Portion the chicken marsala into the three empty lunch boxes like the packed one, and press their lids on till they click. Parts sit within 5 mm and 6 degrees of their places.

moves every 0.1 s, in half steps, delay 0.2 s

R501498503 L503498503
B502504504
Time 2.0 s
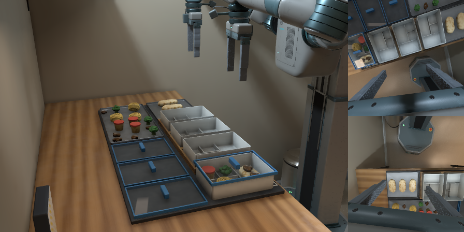C521 R523574627500600500514500401128e537494710 L556577540500600500486500599128e600523469

B506514513
L501500498 B511527526
B516540538
B519549548
B521555553
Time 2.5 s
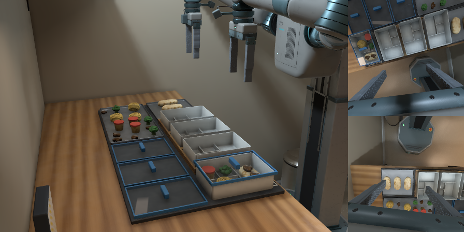C521 R521574614500600499519499402128e533495700 L558576529500600499481501598128e604523461

B522557555
B521555552
B518548547
B515538538
B511527527
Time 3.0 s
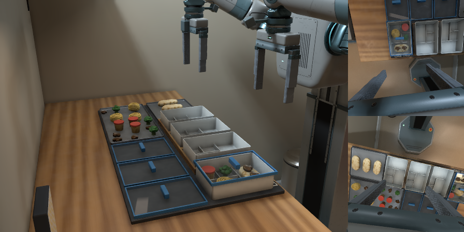C521 R521574555500600501538500407128e515494645 L573577479500600500462500593128e631523425

B505513514
hold
hold
hold
hold
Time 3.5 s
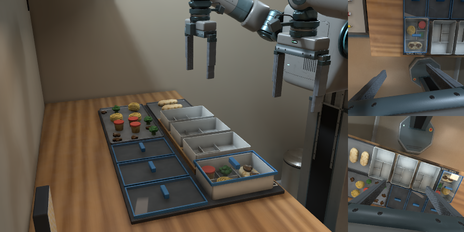C521 R524574538500600500544500410128e511494622 L581577465500600500456500590128e645523411

hold
hold
hold
R502498507
hold
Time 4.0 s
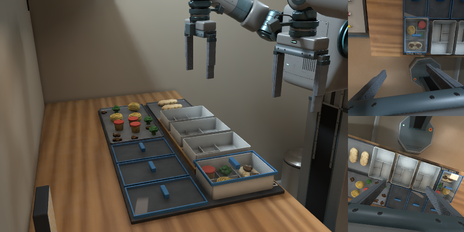C521 R524574537500600500544500410128e511494621 L581577464500600500456500590128e645523411

hold
L501498501
hold
hold
E496501
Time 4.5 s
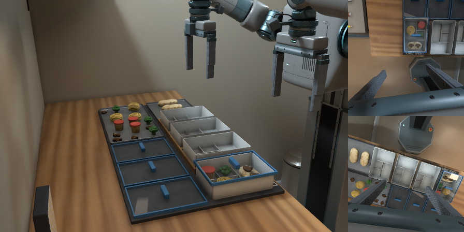C521 R524574538500600500544500410128e511494621 L581577465500600500456500590128e645523411

E476504
E446508
E416513
E401515
E407514
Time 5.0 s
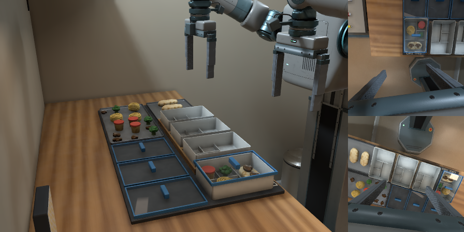C521 R524574538500600500544500410128e511494621 L581577465500600500456500590128e645523411

E433510
hold
hold
hold
hold
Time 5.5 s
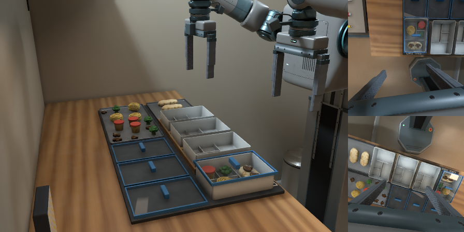C521 R524574538500600500544500410128e511494621 L581577465500600500456500590128e645523411

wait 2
R497508516500520500460 L492496490
R494518531500544502460 L481496474
R487530552500574502460e501498543 L466494454
R484540570500596500462e504496558 L455492440
R480550586498610500500e506498573 L446488426
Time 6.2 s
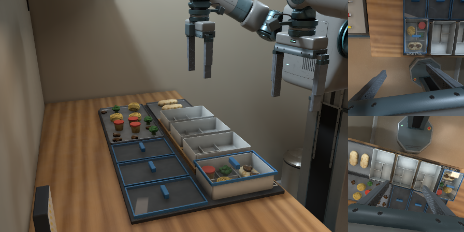C521 R523575539500600500536500407092e511494622 L580576463500600500456500590128e645523411

R478558598498618500500e504506582 L438488414
R474562605500620500500e505510587 L436490411
R474566607500622500500e507514587 L442496417
R474568607500622500500e507522587 L453504431
R474566607500622500500e503540593 L464510448
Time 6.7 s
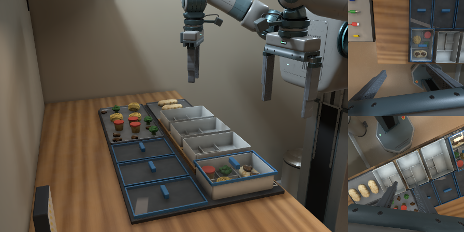C521 R519585555500600500465500406054e512494637 L569575448500600501456499590128e643525411

R474566607500622500500e498566602 L478510469
R476566609500622500500e496586607
R474568609500622500500e502592609
R474568609500622500500e510594608
R474568607500622500500e519592606
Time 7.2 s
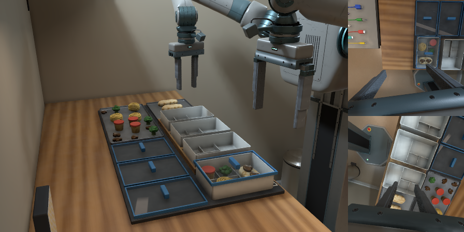C521 R513598575500600500407500462054e513503656 L562576438500600501456500590128e641526411

R474568605500622500500e526596603
R475572603502622500500
R478578598502620500500
R481580584502620500500e529576567
R484580568502618502500e524570554
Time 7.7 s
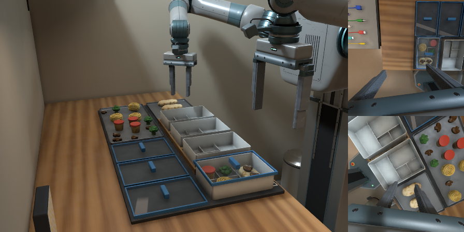C521 R508612596500600499410501543054e517521678 L562577438500600500456500590128e641526411

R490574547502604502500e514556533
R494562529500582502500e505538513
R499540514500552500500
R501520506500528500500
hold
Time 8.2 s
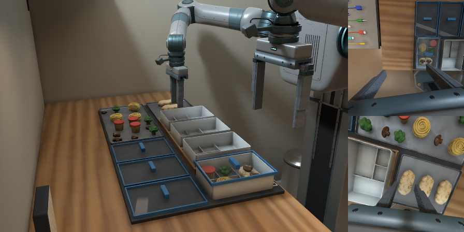C521 R505628609500600500464500593054e521534688 L562576438500600500456500590128e641526411

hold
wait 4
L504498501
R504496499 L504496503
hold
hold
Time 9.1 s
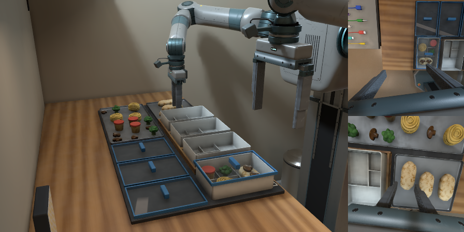C521 R504630610500600500475500597054e522535689 L562577438500600500456500590128e641526411

R502498500
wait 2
R488504500
R472508496
R460512496
R456514495500502502500
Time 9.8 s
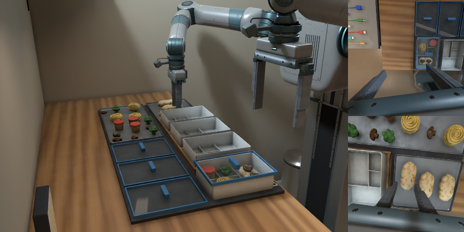C521 R504630610500600500475500597054e521535688 L562576438500600500456500590128e641526411

R468516496
R484518499
R496514499 L504498501
hold
hold
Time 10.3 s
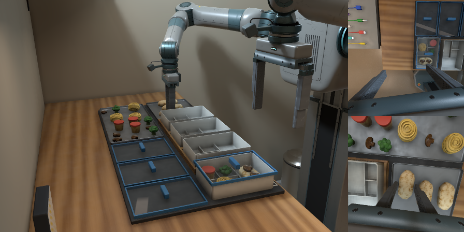C521 R497634609500600500476500597054e519536686 L562576438500600500456500590128e641526411

R500498500500500500497
hold
R502498500500500500497
R502498500
R502498500500500500497
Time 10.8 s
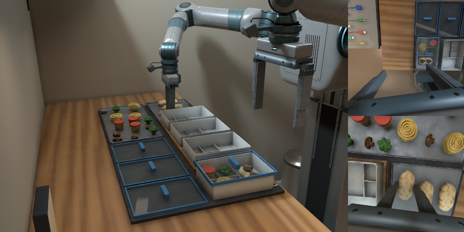C521 R497634609500600500476500597048e519537685 L562576438500600500456500590128e641526411

hold
hold
R502498500500500500497
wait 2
R502480500
R502458500
R502434500e509470508
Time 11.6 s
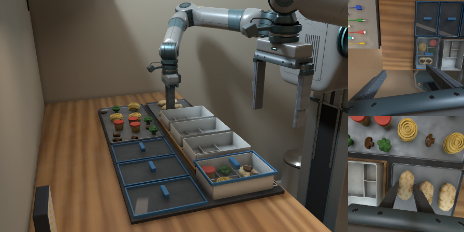C521 R497635609500600500476500597045e519537685 L562576438500600500456500590128e641526411

R505418497500498500500
R515418478500488500500
R528426451500476500500
R546444415500460500500
R562460386500448500500
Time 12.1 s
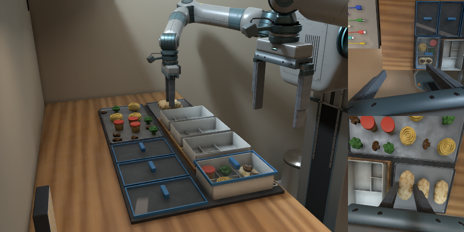C521 R498623608500600500475500597045e521532687 L562576438500600500456500590128e641526411

R572476368500440500500e436464375
R580486359500436500500e435464358
R580492357500436500500e440468347
R580494357500436500500e447476340
R580496359500436500500e455486332
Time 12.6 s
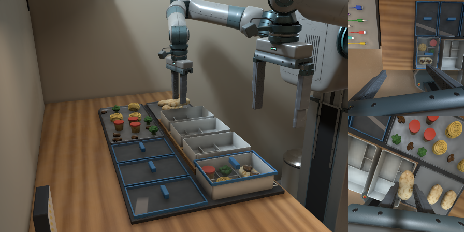C521 R508616587499600500444500583045e511525669 L562576438500600500456500590128e641526411

R580496357498434500500e465490332
R580496357498434498500e476494330
R580496357498434498500e485498332
R580496357498436500500e496502332
R580496359498436500500e508502330
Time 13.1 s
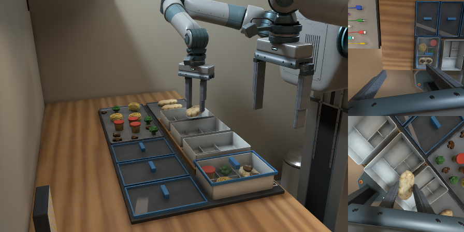C521 R524615558499600500414499551045e502521636 L562576438500600500456500590128e641526411

R578496359498436500500e518506334
R578496361498434500500e527508338
R574500368498434500500
R567506381498436500500
R554516405498444500500
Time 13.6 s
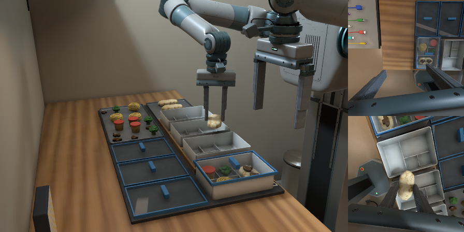C521 R539614530500600500400500509045e504521602 L562576438500600500456500590128e641526411

R539522430498456500500
R525520460498472500500
R512512482
hold
hold
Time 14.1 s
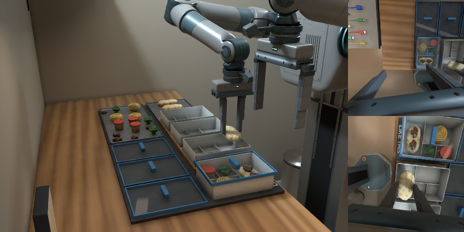C521 R549618511500600500404500473045e509525582 L562576438500600500456500590128e641526411

hold
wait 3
R499498504
R499498506
hold
R501498504
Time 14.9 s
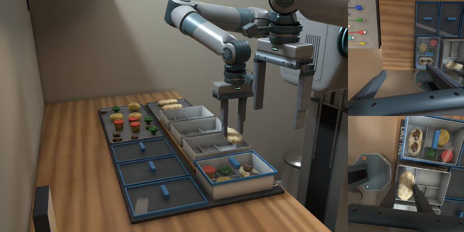C521 R549618510500600500404500471045e509526581 L562576438500600500456500590128e641526411

hold
hold
R501522504
R501544504
R501562504
R499562504
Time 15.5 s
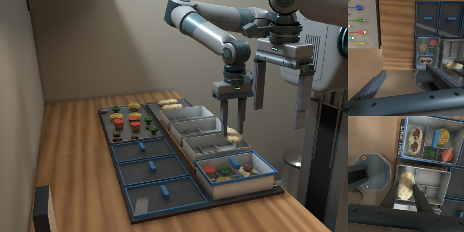C521 R549619511500600500404500471045e509526581 L562576438500600500456500590128e641526411

R502552502
R502540502
R504526503
R502516502500500502504
hold
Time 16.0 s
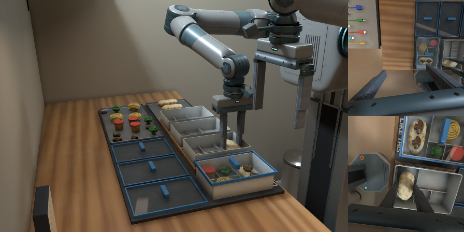C521 R549630511500600500404500471045e508534580 L562576438500600500456500590128e641526411

hold
R501500504500500500500
R501498504
hold
hold
R502482502e502484498
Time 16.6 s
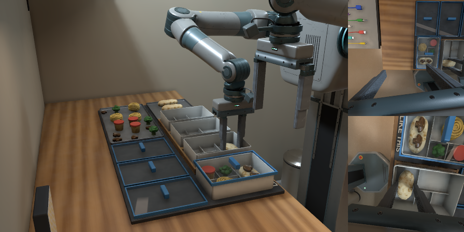C521 R549633511500600500404500471049e509536579 L562576438500600500456500590128e641526411

R502464502
R502444502
R499432506
R481430521
R459436541500500500508
R429454569
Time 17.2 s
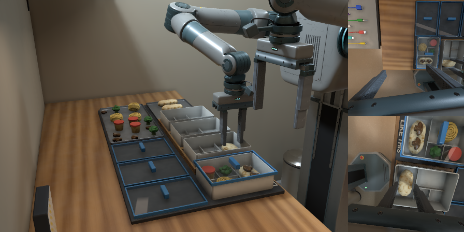C521 R549626511500600500404499471049e509530580 L562576438500600500456500590128e641526411

R406472591
R393488605e464498636
R388498610e470504637
R385504611e478506636
R385508611e485510634
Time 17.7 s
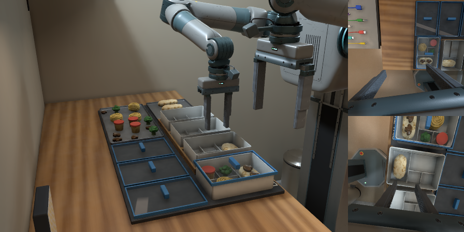C521 R536617523500600500404500471057e503525598 L562576438500600500456500590128e641526411

R385510611e492512631
R383508611e497516624
R385510613e502518619
R385510613e507518614
R385510613e511520604
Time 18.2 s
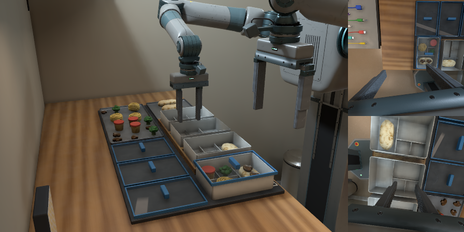C521 R513619545500600499404500471057e500527626 L562576438500600500456500590128e641526411

R385510613e515518597
R385510613e516520589
R383508611e517516577
R383508611
R386508609
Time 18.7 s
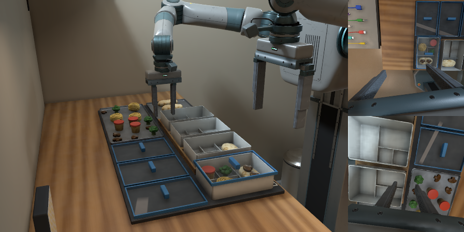C521 R490621566500600499404500471057e503530648 L562576438500600500456500590128e641526411

R393512605
R403516594
R423522576
R443526558
R466520534
